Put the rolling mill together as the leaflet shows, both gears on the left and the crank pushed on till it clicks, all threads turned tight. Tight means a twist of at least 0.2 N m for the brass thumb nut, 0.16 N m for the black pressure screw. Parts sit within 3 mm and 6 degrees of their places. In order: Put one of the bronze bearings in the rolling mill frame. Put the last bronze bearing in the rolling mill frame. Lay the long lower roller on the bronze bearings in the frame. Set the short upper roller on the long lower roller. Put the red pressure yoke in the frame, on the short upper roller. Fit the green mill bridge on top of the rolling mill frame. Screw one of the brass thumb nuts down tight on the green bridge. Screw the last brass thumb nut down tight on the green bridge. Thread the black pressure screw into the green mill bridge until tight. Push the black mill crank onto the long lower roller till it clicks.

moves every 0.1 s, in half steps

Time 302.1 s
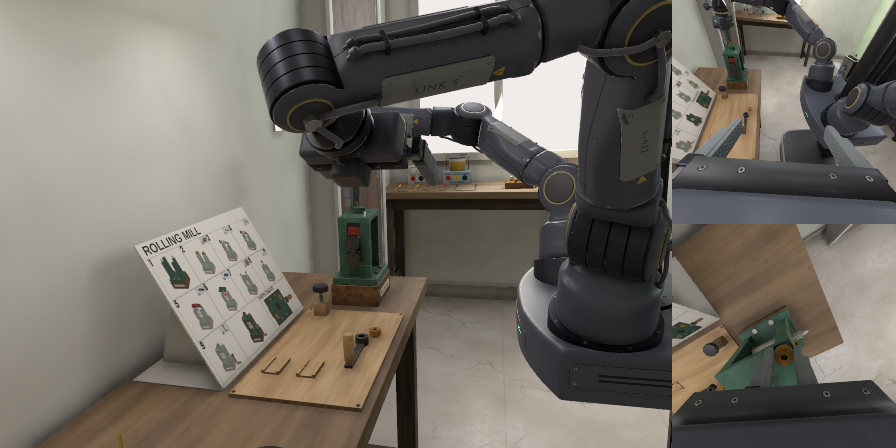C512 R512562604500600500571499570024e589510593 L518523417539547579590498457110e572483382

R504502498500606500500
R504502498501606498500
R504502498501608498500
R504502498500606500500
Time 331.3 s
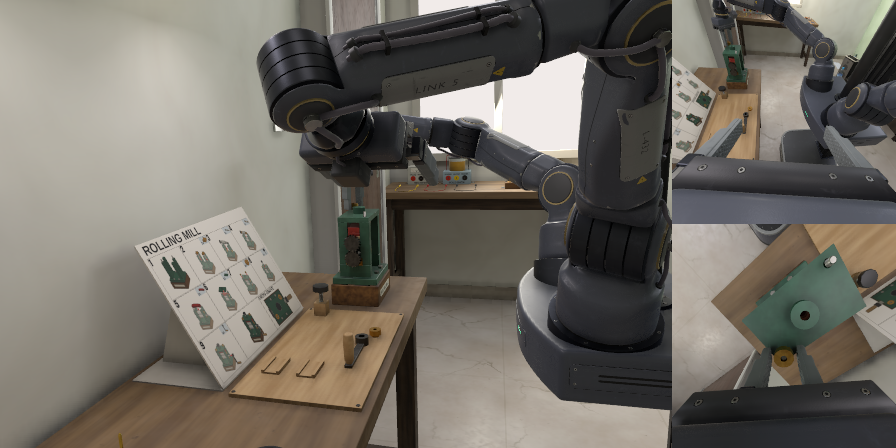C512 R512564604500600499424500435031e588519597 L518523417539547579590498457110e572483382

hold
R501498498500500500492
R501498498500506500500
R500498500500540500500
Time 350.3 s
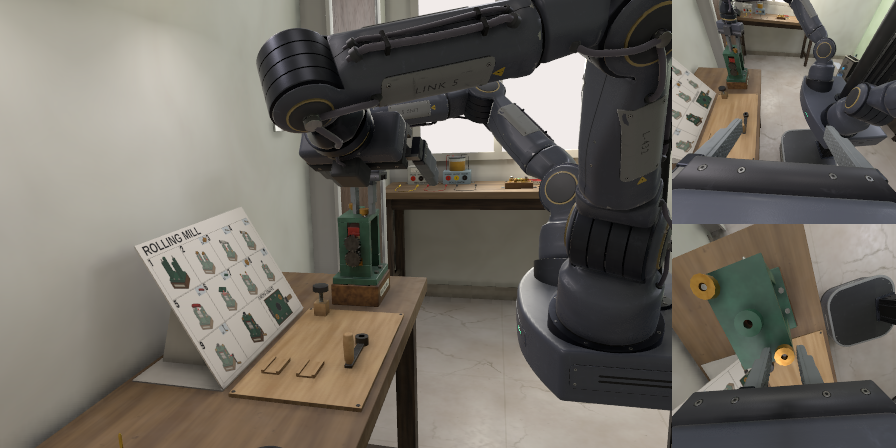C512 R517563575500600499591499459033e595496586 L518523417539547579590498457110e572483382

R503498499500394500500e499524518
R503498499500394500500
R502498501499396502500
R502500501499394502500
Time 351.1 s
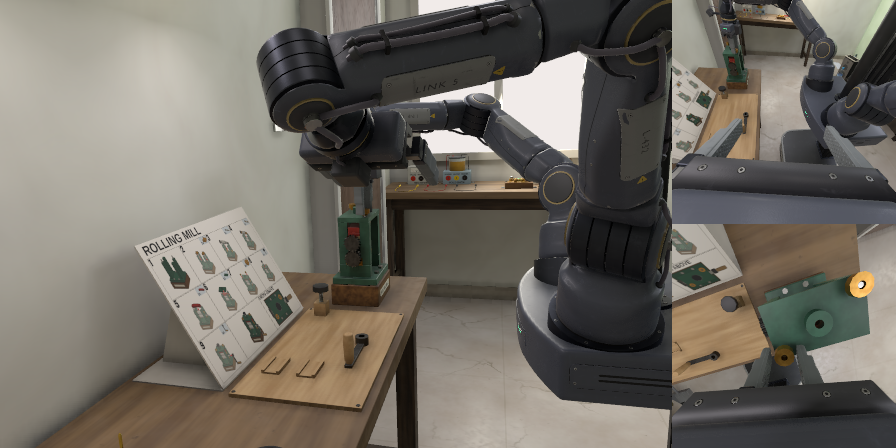C512 R517562575501600500540500592033e594505592 L518523417539547579590498457110e572483382

R503500499500394500500
R503498499499394502500
R502500501500394500500e496526511
R502500501500394500500
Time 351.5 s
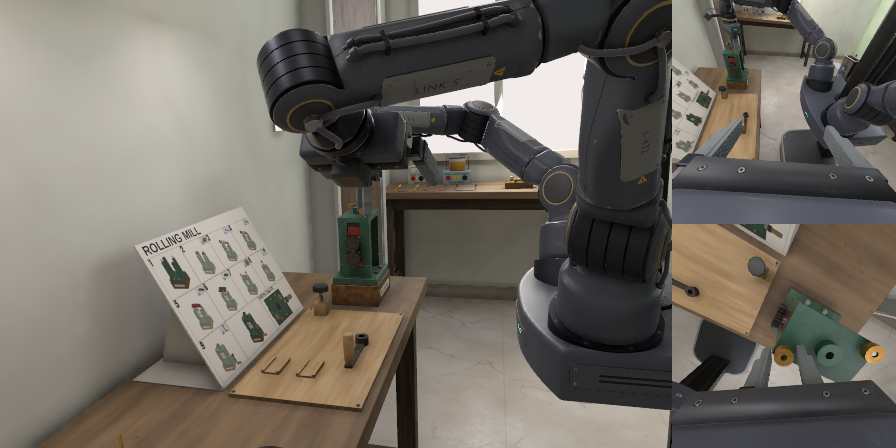C512 R517562575500600500463500593033e593510594 L518523417539547580590498458110e572483382

R503498499500396500500
R503498499499396502500
R502498501500396500500e497524510
R502500501500394500500
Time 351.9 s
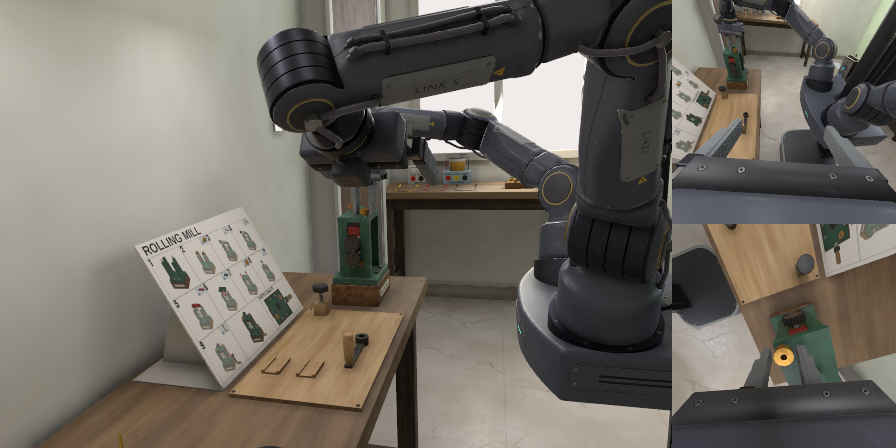C512 R517562575500600500408500540033e592514596 L518523417539547579590498457110e572483382

R500500500500394500500
R503498499500394500500
R503498499502394501500
R503498499499404502500e500500500
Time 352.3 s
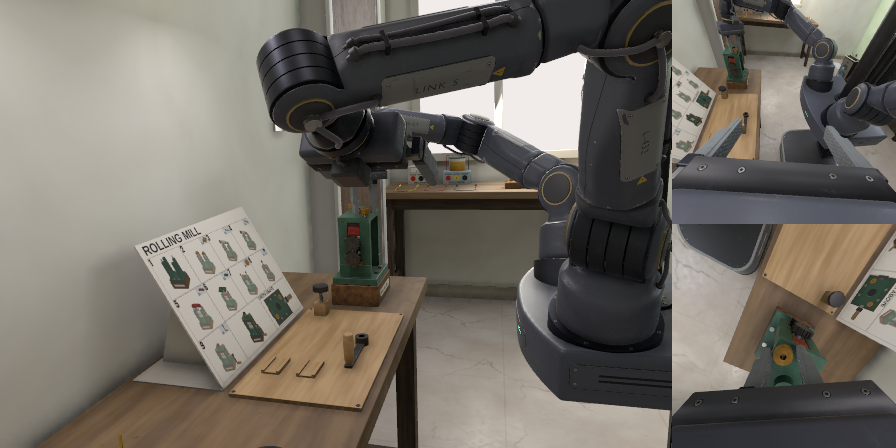C512 R517562575499600500407499464033e592517597 L518523417539547579590498457110e572483382

R503500499500444500500
hold
hold
R502498501500500500489
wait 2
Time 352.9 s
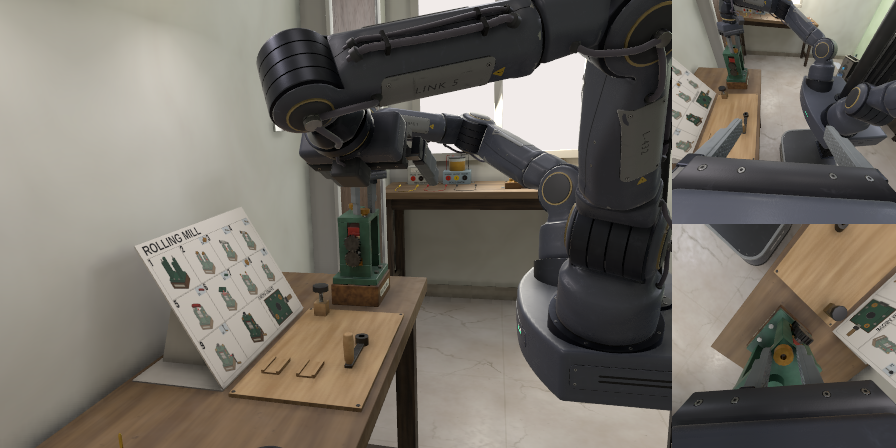C512 R517562575500600500414500449033e592517597 L518523417539547579590498457110e572483382

hold
hold
hold
R501498498499510502500
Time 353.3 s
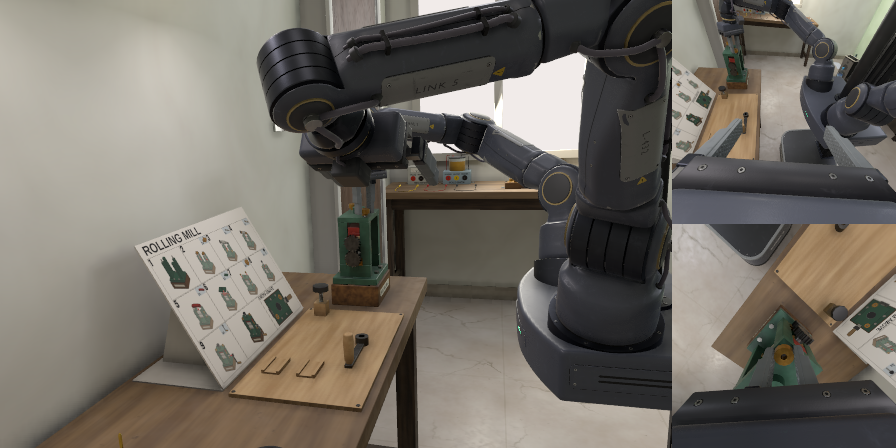C512 R518562575500600500414500449025e592517597 L518523417539547579590498457110e572483382

R501498498499548502495
R501498498500586500500
R501498498500602500500
R501500498500606500500
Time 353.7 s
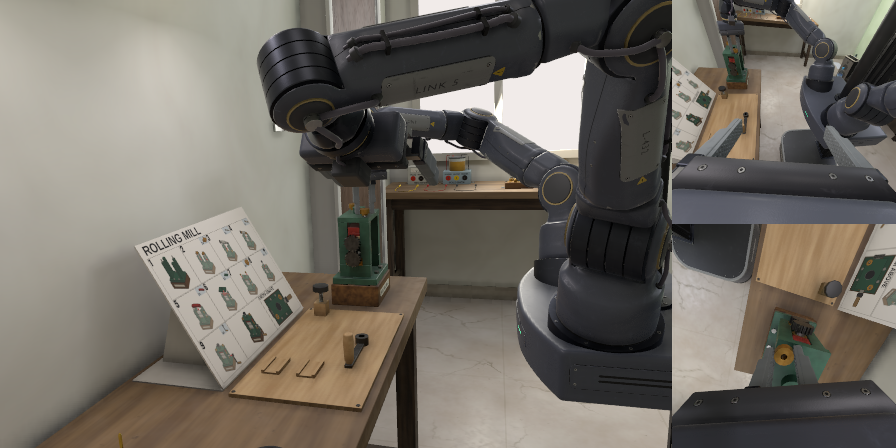C512 R518562575500600500400500500025e593513596 L518523417539547579590498457110e572483382

R501500498500604500500
R501500498500604500500e501486494
R501500498499606502500
R500500500499604502500
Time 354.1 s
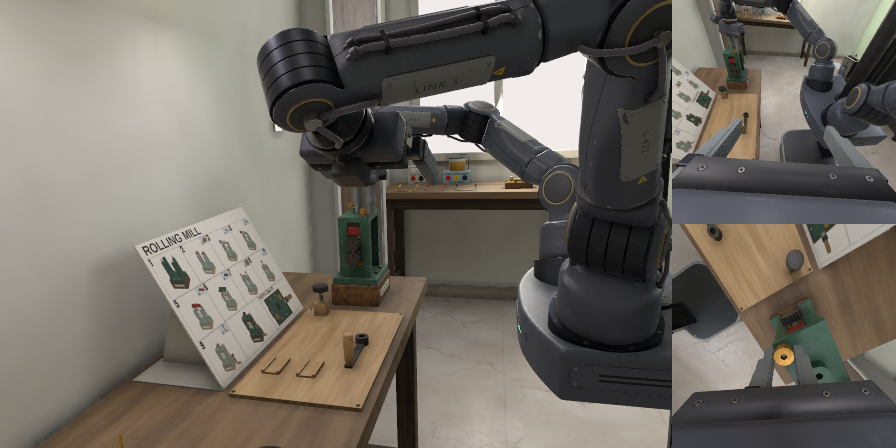C512 R518562575500600500429500570025e594509594 L518523417539547579590498457110e572483382

R500500500500606500500
R500500500500606500500
R500500500500606500500e500484488
R500500500500606500500
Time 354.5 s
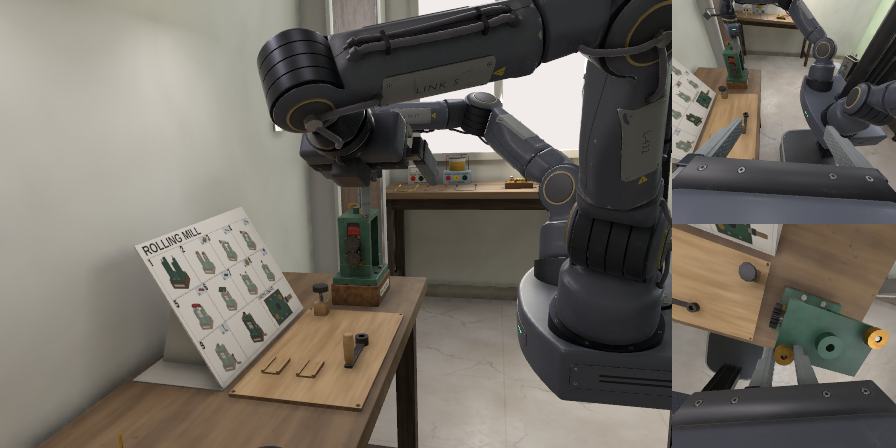C512 R518563575501600500499500600025e594504592 L518523417539547579590498457110e572483382

R500500500500606500500
R500500500500606500500
R500500500500608500500
R500500500502606501500e500484488
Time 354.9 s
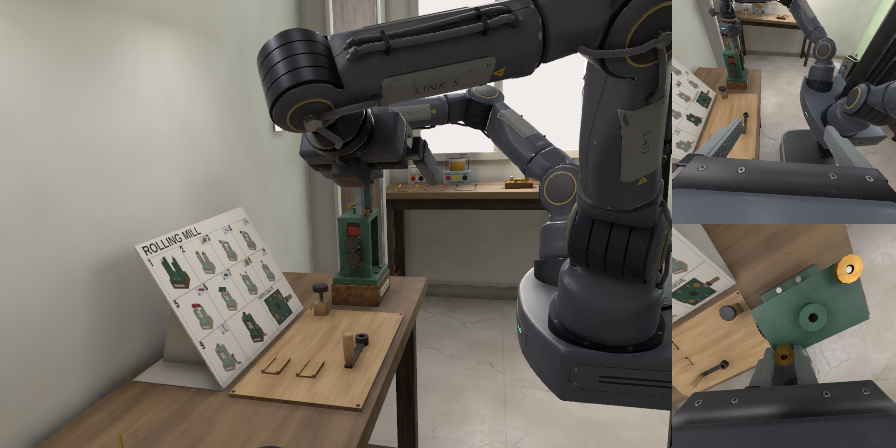C512 R518563575501600499570500571025e594500588 L518523417539547579590498457110e572483382

R500500500502606501500
R500500500500606500500
R500500500500604500500
R500500500500604500500
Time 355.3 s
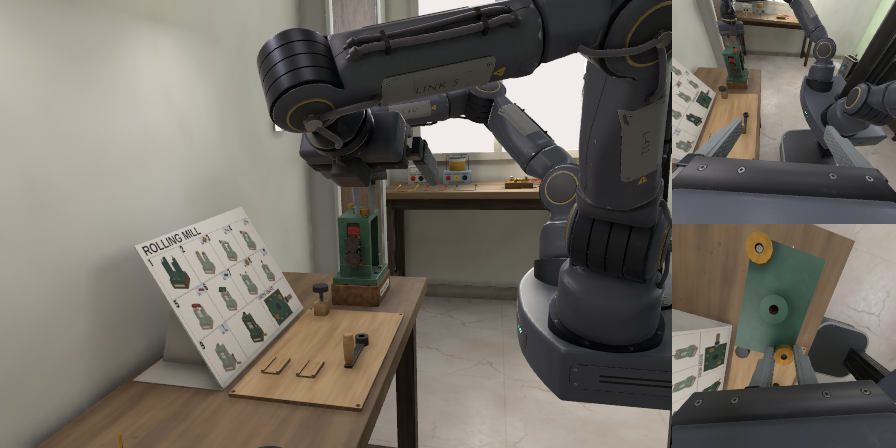C512 R518563575500600499600500500025e595496585 L518523417539547579590498457110e572483382

R500500500500604500500
R500500500500606500500e498488487
R500500500500606500500
R500500500500596500500
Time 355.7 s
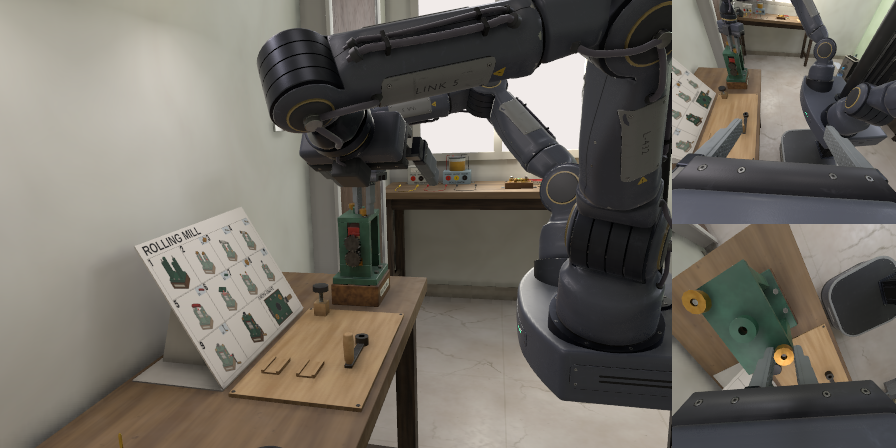C512 R518563575500600499571500430025e595492582 L518523417539547579590498457110e572483382

R502500501500558500500
hold
hold
R500500500500500500510
